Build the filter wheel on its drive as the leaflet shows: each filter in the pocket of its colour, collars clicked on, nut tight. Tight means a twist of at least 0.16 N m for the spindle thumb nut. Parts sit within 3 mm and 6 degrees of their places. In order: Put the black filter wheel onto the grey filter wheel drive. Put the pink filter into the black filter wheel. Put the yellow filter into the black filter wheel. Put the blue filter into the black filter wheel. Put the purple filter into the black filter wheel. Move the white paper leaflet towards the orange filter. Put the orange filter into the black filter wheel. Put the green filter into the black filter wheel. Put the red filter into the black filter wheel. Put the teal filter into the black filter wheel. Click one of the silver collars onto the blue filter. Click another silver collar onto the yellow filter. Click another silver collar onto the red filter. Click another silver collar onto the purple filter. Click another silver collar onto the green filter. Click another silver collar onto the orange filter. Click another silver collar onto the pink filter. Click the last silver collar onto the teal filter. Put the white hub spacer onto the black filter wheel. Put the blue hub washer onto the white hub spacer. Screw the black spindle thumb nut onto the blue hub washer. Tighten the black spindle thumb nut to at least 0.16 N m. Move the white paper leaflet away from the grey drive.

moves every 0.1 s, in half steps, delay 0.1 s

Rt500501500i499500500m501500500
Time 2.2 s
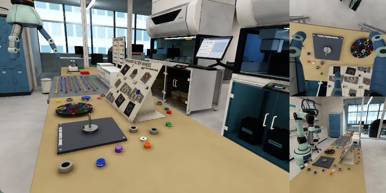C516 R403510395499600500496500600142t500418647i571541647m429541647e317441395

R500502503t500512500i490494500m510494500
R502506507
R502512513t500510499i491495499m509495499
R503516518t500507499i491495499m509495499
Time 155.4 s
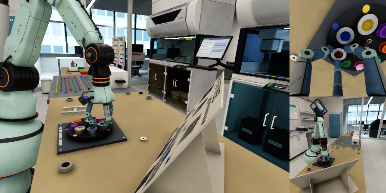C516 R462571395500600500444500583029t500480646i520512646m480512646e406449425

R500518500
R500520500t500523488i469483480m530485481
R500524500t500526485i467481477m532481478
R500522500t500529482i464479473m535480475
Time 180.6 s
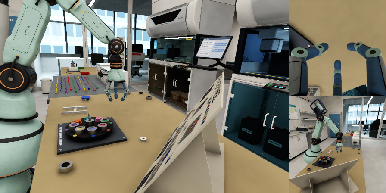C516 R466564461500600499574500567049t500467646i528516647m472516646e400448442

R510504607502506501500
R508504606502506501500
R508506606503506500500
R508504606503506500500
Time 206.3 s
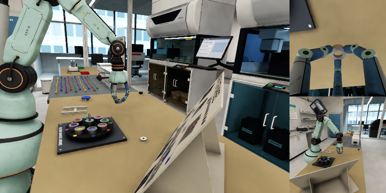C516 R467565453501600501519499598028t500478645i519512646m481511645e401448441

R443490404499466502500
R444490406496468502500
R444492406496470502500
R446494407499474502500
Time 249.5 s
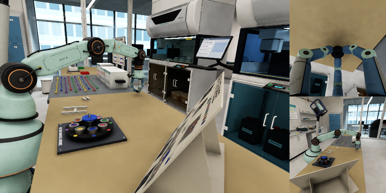C516 R491574547500600500470500595024t500479645i517510644m484509644e430501488

R473478407500496500500
R472484401500494500500
R471488400499494502500
R472488398499494502500
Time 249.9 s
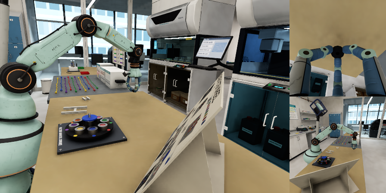C516 R485569527501600501467499594024t500479645i517510644m484509644e424477475

R472488401499494502500
R471488400499492502500
R472488398497492500500
R474488400497494500500
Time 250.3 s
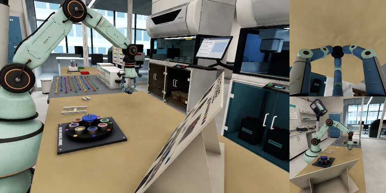C516 R478567504501600501462499592024t500479645i517510644m484509644e416463462

R472488401499494502500
R472488401499492502500
R472488398497492500500
R474488400497494500500
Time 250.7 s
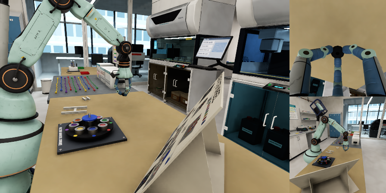C516 R472564482501600501457499590024t500479645i517510644m484509644e408453451

R474488400499494502500
R474488400499492502500
R474488400497492500500
R472488401497494500500i489492495
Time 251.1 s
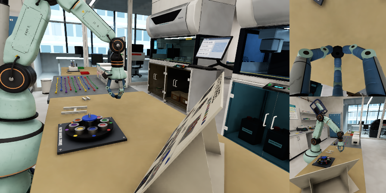C516 R466561460501600501452499588024t500479645i517510644m484509644e399447442

R474488400496494502500
R474488400496492502500
R474488400499492502500
R472486398499492502500
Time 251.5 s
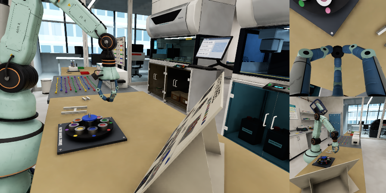C516 R459559438500600501447500585024t500479645i518510645m485509644e390444437

R474486400497494500500
R475488401497494500500
R477488399
R477492408497498500500
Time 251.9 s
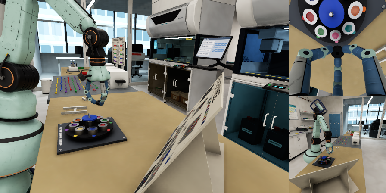C516 R453556416500600501443499582024t500479645i518510645m485509644e385442435

R478496419497498500500
R486506443
R495516466
R498516485
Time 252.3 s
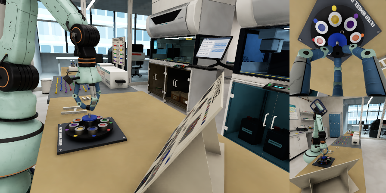C516 R449556401501600501443500582024t500479645i518510645m485509644e385442434

hold
R500500500499500502500
hold
Ri487493494m511492495
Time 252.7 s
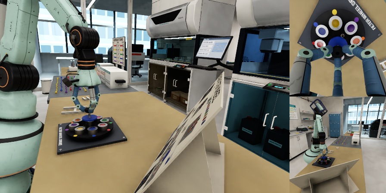C516 R449557400500600500443500582024t500479645i518510645m485509644e387443433

R502502501
R500504503
R499506502
R500508500
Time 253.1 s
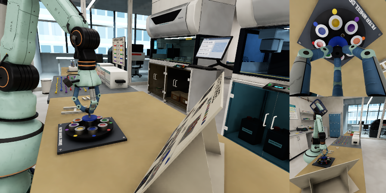C516 R449558400500600500443500582023t500479645i517510645m484509645e387443433

R500510500
R500510500
R500498500
R500498500i489492495m512494494
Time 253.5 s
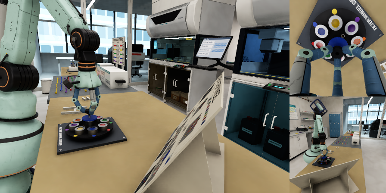C516 R449559400500600500443500582023t500479645i517510645m484508645e388443432

hold
hold
hold
hold
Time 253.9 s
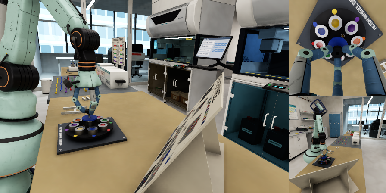C516 R449559400500600500443500582023t500479645i517510645m484509645e388443433

R500498500
R500496500
R499494502
hold
R499498502
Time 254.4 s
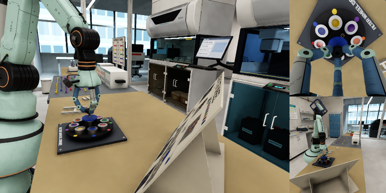C516 R449558401500600500443500582024t500479645i518510645m485509645e387443433

R500502500
R500504500
R500508500
R500508500t500510496i488492493m511492493
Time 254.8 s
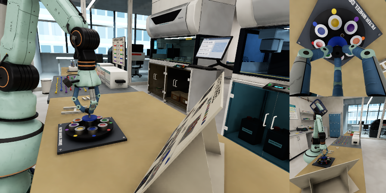C516 R448558401500600500443500582024t500479645i518510645m485509645e387443433

R500508500
R500508500
R500510500
R500510500
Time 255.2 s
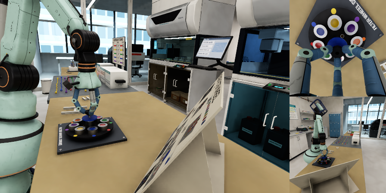C516 R448560401500600500443500582023t500479645i517509645m484508644e388443432

R500508500
R500506500
R500500500
hold
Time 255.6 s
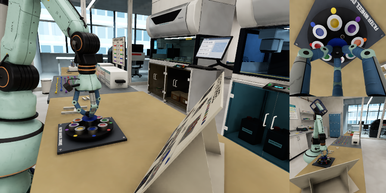C516 R448562401500600500443500582023t500479645i517509645m484508644e389443432

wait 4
R501500498500548500500
R501500498500594500500t500512495i487491493m513492493
R501500498500610500500t500513495
R501500498501612498500m514492493
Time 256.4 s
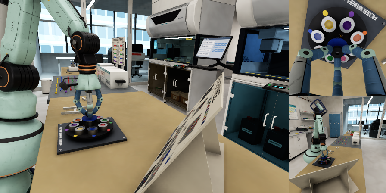C516 R449562401500600500475500597023t500479645i517509645m484509644e389443432

R500500497501612498500
R500500497502614501500
R500502500502612501500
R500502500500612500500i486491492m514490492
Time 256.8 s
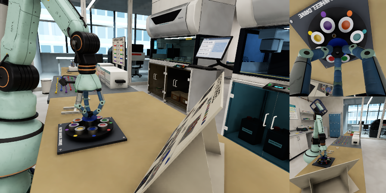C516 R449561400500600500556500583023t500479646i517509645m484509645e390443432

R498500499501612498500
R498502499501612498500
R498502499500614500500
R497500500502612501500
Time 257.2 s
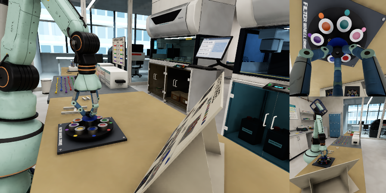C516 R449562400501600500599500511023t500479646i517509645m484509645e390443432

R499502502501610498500
R499502502501614498500
R499500502501612498500
R499502502500612500500
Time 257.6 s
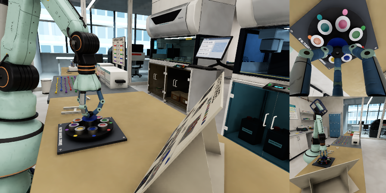C516 R448562400500600500574500432023t500480646i517510645m484509645e389443432

R499502502500614500500
R499500502501614498500
R500500503501614498500
R500502503500612500500
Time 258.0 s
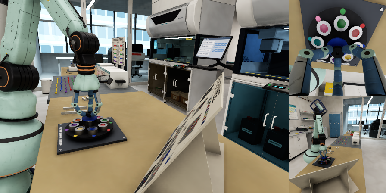C516 R448562400500600500497500400023t500479646i517509645m484509645e389443432

R502502501500612500500
R502500501500614500500
R502500501500614500500
R502502501501612498500
